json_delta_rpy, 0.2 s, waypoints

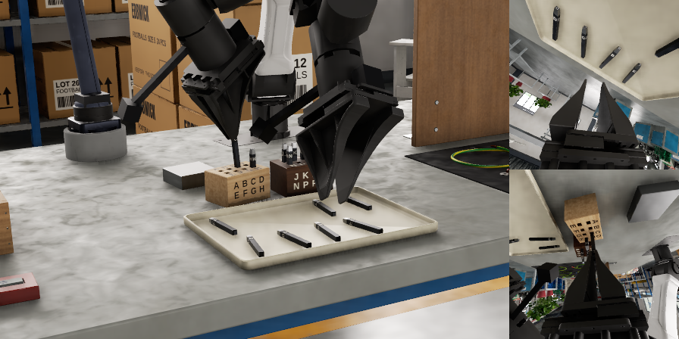R 352 54 93, -7 56 -82, -99 -13 0, 5. L 558 68 57, 58 -25 -77, -2 94 -33, 25. Camera 1297 -476 330, -83 50 -26, 52 85 -3

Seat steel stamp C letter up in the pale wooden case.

{"right": {"position": {"x": 0.0, "y": 0.0, "z": -2.0}, "rotation": {"roll": 0.0, "pitch": 0.3, "yaw": 0.4}, "grip": 0.00}, "left": {"position": {"x": 0.7, "y": -0.8, "z": 0.9}, "rotation": {"roll": 0.0, "pitch": 0.4, "yaw": 0.1}}}
